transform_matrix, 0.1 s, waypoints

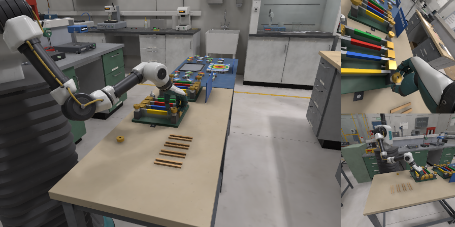R 513 -357 932, 0 -1 -100, 100 -2 0, 34, tips 15 22 125, 21 71 126, 4 71 125, -12 72 122, -27 74 110. Base. Camera -176 -1062 1381, 62 66 -43, 72 -69 -1
matrix: 0.020 1.000 -0.002 0.513 1.000 -0.020 -0.010 -0.357 -0.010 -0.001 -1.000 0.932; gripper: 0.034; thumb: 0.015 0.022 0.125; index: 0.021 0.071 0.126; middle: 0.004 0.071 0.125; ring: -0.012 0.072 0.122; little: -0.027 0.074 0.110
base: 0.000 0.000 0.000

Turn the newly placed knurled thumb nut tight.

matrix: -0.614 0.789 -0.004 0.513 0.789 0.614 0.000 -0.357 0.003 -0.003 -1.000 0.932; index: 0.021 0.072 0.126; little: -0.027 0.075 0.110
base: 0.000 0.001 0.000
